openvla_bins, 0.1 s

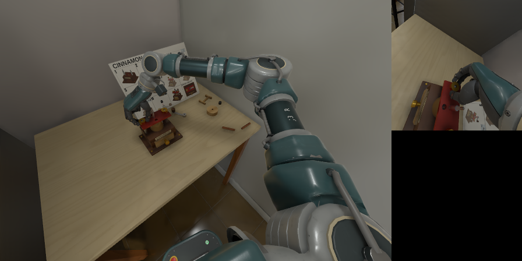R -212 -41 566, 0 64 77, -91 31 -26, 21, tips 16 29 124, 24 65 126, 6 64 125, -10 40 66, -21 39 59. Base. Camera 553, 0 -64 -77

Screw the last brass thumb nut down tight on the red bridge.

128 129 128 128 141 144 11 128 129 128 128 127 128 128 128 128 128 128 128 128 128 128 128 128 128
